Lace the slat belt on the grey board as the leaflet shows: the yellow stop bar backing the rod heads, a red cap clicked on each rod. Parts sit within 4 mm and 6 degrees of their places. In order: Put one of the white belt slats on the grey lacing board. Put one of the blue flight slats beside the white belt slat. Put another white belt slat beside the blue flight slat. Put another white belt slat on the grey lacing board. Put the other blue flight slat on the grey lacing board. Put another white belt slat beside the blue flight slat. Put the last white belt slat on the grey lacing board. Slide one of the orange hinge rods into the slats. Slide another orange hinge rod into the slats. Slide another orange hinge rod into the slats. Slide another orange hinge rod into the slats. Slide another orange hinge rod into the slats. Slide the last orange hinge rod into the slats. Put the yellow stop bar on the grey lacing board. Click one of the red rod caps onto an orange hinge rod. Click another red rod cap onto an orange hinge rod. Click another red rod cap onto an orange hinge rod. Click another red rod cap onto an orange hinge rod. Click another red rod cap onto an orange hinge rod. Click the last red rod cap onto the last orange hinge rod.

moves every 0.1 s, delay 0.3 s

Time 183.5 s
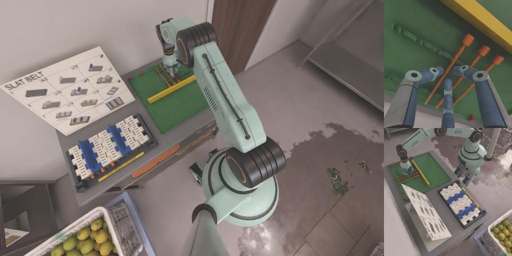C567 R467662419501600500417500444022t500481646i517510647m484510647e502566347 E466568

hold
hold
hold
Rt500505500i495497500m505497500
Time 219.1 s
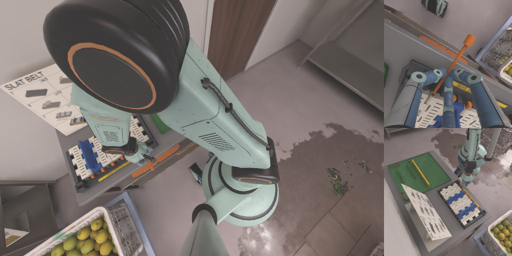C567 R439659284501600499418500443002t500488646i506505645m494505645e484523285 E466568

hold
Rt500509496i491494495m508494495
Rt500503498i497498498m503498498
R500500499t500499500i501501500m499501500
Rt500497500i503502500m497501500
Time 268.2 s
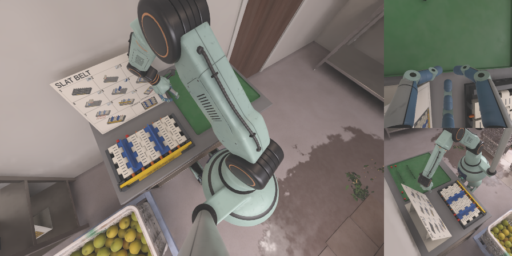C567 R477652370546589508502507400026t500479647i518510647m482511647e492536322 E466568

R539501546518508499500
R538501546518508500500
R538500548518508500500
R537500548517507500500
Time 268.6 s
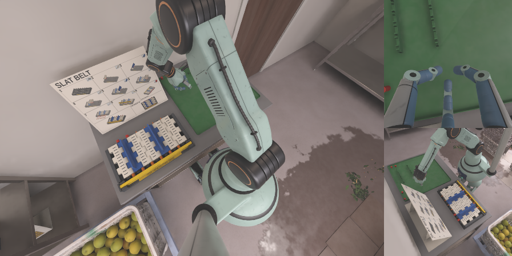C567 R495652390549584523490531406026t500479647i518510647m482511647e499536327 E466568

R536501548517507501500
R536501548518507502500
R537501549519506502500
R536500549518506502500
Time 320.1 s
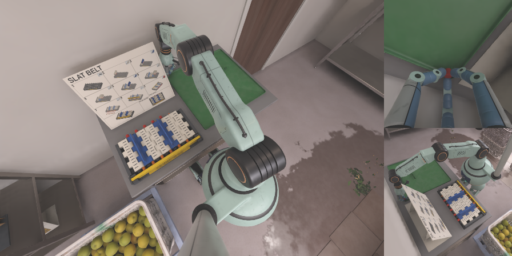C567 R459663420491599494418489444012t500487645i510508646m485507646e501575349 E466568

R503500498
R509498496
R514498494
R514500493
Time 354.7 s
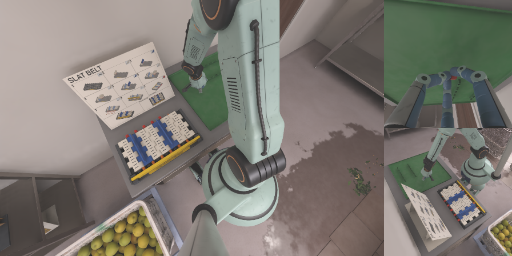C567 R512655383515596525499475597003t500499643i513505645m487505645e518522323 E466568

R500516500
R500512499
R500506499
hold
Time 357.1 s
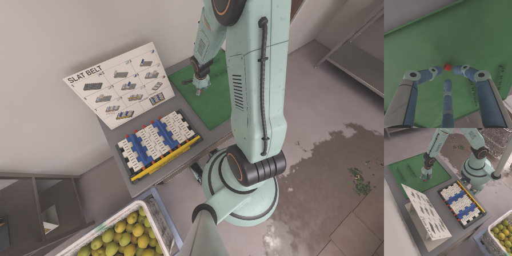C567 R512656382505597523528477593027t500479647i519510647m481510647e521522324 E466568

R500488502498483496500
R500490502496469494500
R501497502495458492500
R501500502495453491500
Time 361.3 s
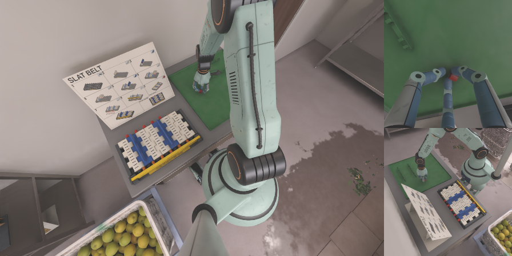C567 R514664387500600500471500404014t500488647i515508647m486508648e523533336 E466568

Rt500504500
Rt500501499i494497498m505498498
Rt500504497i490494495m510495496
Rt500507495i485492492m514492493
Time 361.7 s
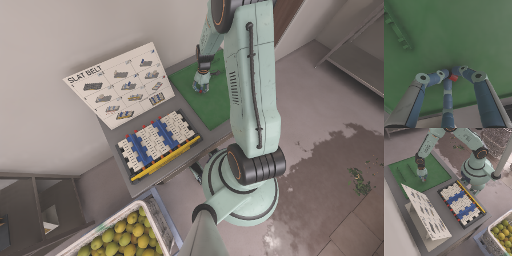C567 R514664387500600500471500404011t500495647i515509647m485508647e523533336 E466568

Ri486493492m514493493
Rm513495493
hold
Ri486495493
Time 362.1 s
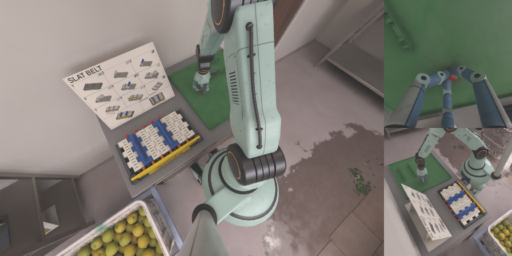C567 R514664387500600500471500404005t500496645i513506646m487505646e523533336 E466568

hold
Rm513496493
hold
R499494499
R497483498500499500500
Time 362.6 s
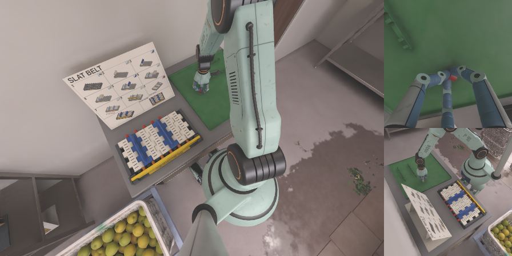C567 R514664387500600500471500404005t500497645i513505646m487505646e523533336 E466568

R488476491500494499500
R473477480499487497500
R460485471498480496500
R454494467497477495500
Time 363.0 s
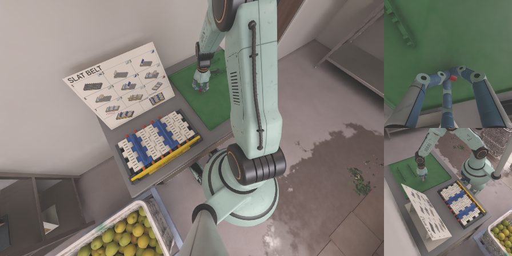C567 R510657385501600500477500403005t500497644i513505646m487505645e522529332 E466568

R452499464496476495500
R451500463496476496500
R450500463496475496500
R452500464495476496500i486496493m514497493
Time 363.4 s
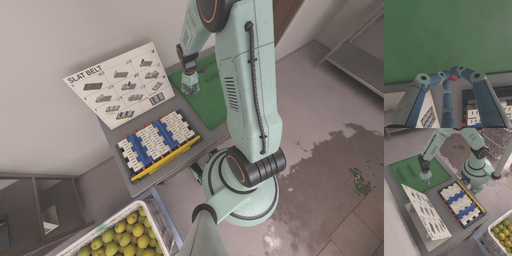C567 R490654370509600498511497401005t500497644i513505646m487505645e512525323 E466568

R452501465494477497500
R454501466494477497500
R463505472495481498500t500505497
R478513483497489499500
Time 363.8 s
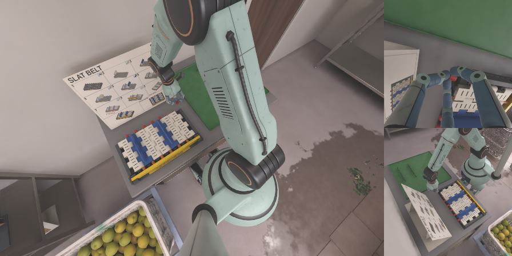C567 R472654356516599496542489410005t500497644i513506646m487505645e500527317 E466568

R491515493498496500500
R497509498499499500500
hold
hold
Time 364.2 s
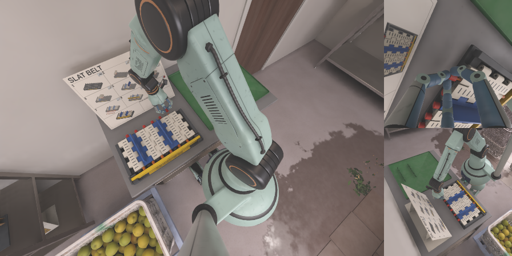C567 R461658348520598494558484420005t500497644i513506646m487506646e492531316 E466568

R500500501500500501500
hold
R500500500i485497493
R501500498499500499500
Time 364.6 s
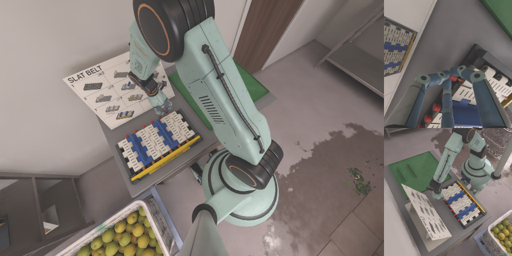C567 R461659348519598494558484420005t500497644i513506646m487506646e492532316 E466568

R502501496498501498500
R503501495497501498500m515497493
R505501494t500504497
R506500494
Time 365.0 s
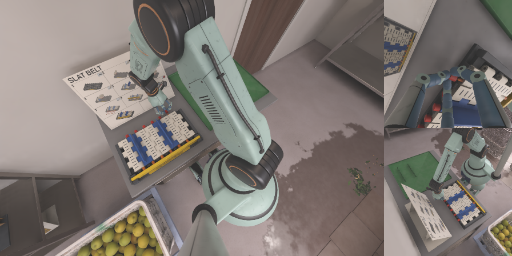C567 R461659347520598493557482420005t500497644i513506646m487506646e491532316 E466568

R505500495
R505500496
R506500495i486496493
R505500495i486495493
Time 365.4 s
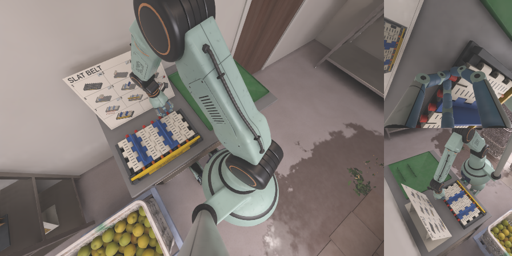C567 R463659344521597491557480420005t500496644i513506646m487504645e492531316 E466568

R504501496m515502494
Ri486494492
Rm515504494
hold
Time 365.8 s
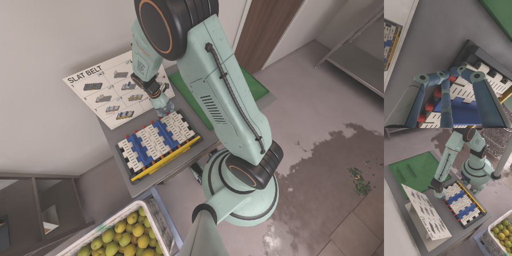C567 R464659343521597491557481420005t500495644i513506646m487501644e493530315 E466568

R502501497
R501501496
R500502496t500506497i486494492m515505495
hold
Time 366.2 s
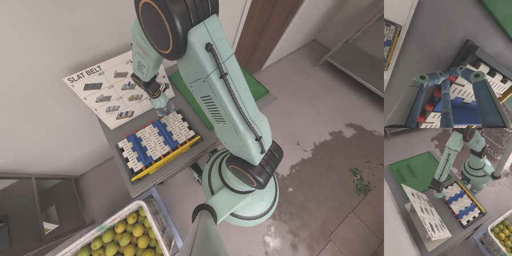C567 R464659343521597491557481420005t500495644i513505646m487501644e493530315 E466568

hold
hold
Rt500503498i493497496m506500498
R501501498t500501500i499500500m500499500
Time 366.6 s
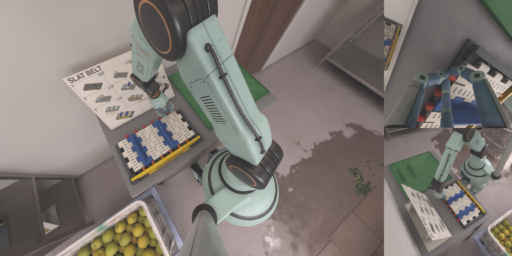C567 R464659343521597491557480420005t500495645i514505646m488501644e493530315 E466568

R500501498t500498500i502501500m498501500
R499501499t500496500i503502500m497503500
R499501501t500488500i507506500m493508501
R499500502t500485500i507507500m490510502
R499498502t500490501i503505500m489512503
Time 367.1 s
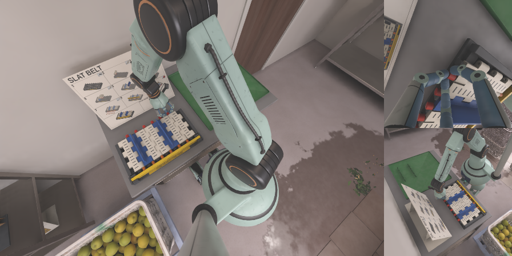C567 R464659343521597491557480420010t500492645i516505646m486500643e492531315 E466568

R499498501t500496501i502503501m489512504
R500498500496502499500i499501501m491512504
R501498499491505498500i498499501m492512504
R501498499485507496500i498499500m493513503
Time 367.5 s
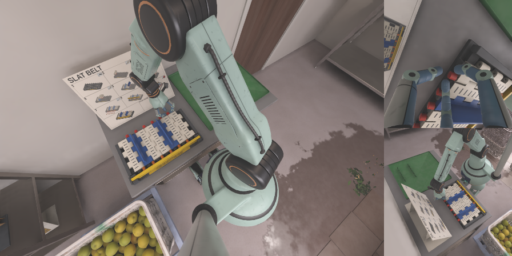C567 R463658344521597491557480420029t500479646i521511646m479506644e492531315 E466568

R501498499481509495500m494513504
R501498500480510494500m497509503
R502498500481509494500m499507502
R502499497486507496500m501507501
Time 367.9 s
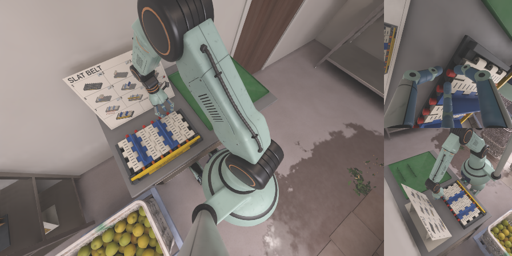C567 R463657344524592470547462420033t500479646i519511647m474515647e491537321 E466568

R502499497491504497500m507494498
Rm508490498
R501501499498501499500
Rm504495499
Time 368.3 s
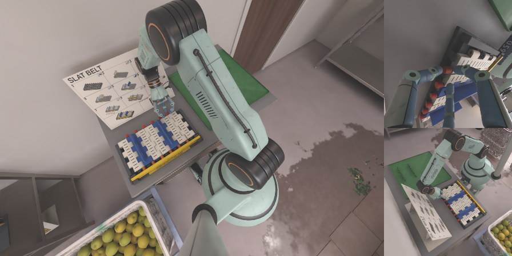C567 R464656342525582449536443426034t500479646i519511647m474520649e490545328 E466568

hold
hold
R501500498
R503500496
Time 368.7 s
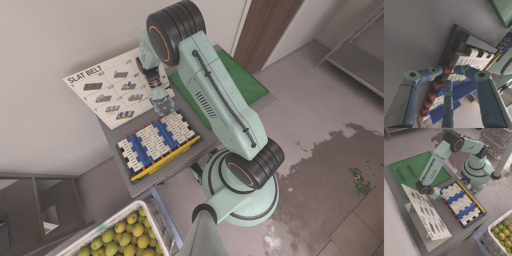C567 R464656342526581447534441427027t500479646i519511647m481511647e490546329 E466568

R504500495
R504500495
R503500495t500501500
Rt500502500
Rt500503500
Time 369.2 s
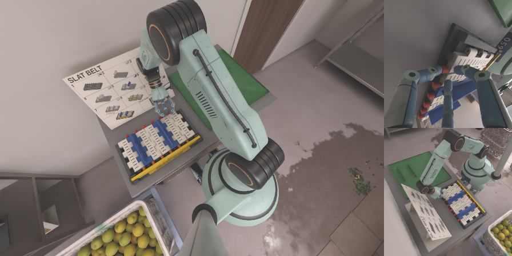C567 R465656341525581447535441427028t500477647i519511647m481511647e491545328 E466568

R502502497t500504500
Rt500505499
Rt500505499
Rt500505499
R503501496t500506499
R503501495
hold
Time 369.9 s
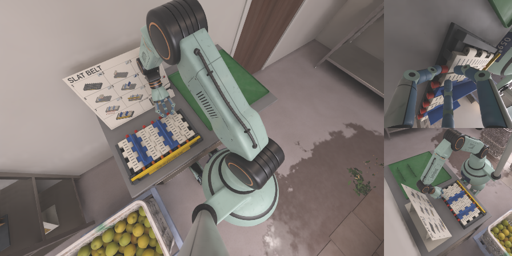C567 R465656340525581448535442426029t500476647i519511647m481511647e491544327 E466568

R503502495t500507498
Rt500508498
Rt500508497
R503501496t500506498i499500500m501499500
R500500501t500507498i495497498m505496498
R496499506500499500500t500508497i493496497m507495497
R495500507504498502500
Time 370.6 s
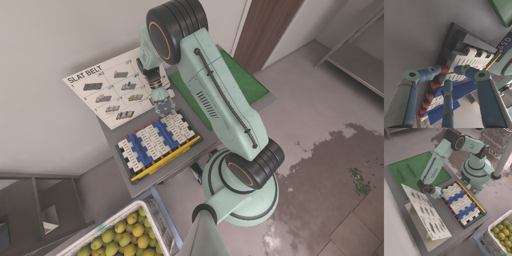C567 R465656340525582448535442426029t500476647i519511647m482511647e491544327 E466568

R496501506509496504500t500499500i502501501m498502501
R497501505514493505500t500497502
R497501504517492506500
R498502503515493505500i502501501m498501501
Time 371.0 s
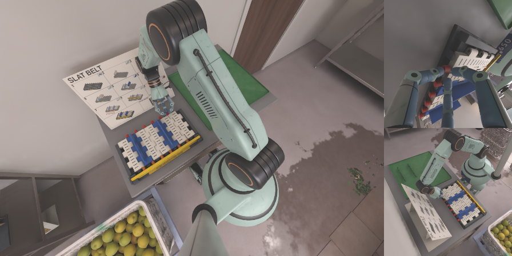C567 R464656343525584452538446425014t500484645i513507644m487507644e491543326 E466568

R499502501511495503500
R500504499506497502500
R502505497
R502504498
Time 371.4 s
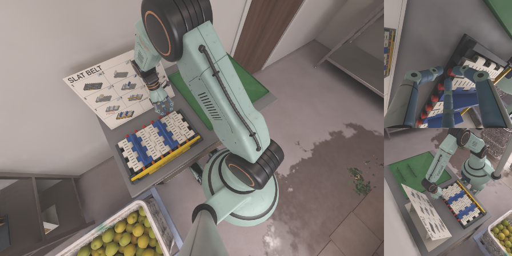C567 R463657345522594473549466420023t500480647i517510646m483510646e492535320 E466568

R502503499
Rm499501501
hold
hold
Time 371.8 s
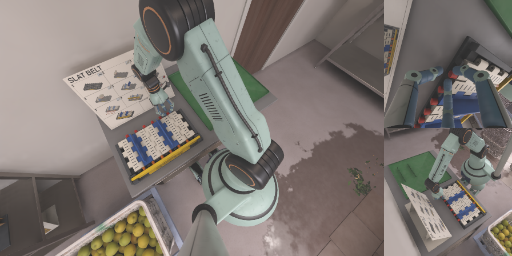C567 R463658345521595477551469420023t500480647i517510646m484509646e492534320 E466568

Rt500505500i496498500m503499501
hold
Rt500506500
R501501499t500505500i496498500m503499501
Rt500505500i500500501m499502501
Rt500506500i501501500
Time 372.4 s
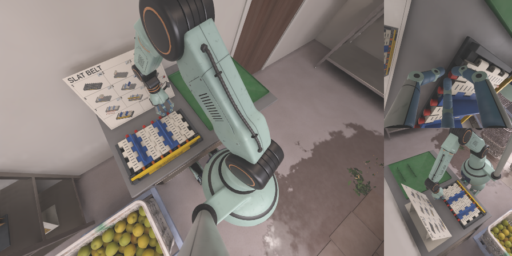C567 R463658345521595477551469420015t500485647i514508646m486507646e492535320 E466568

Rt500506500m499503500
Rt500506500
Rt500502498i495498498m504500499
Rt500503497i491495496m508497497
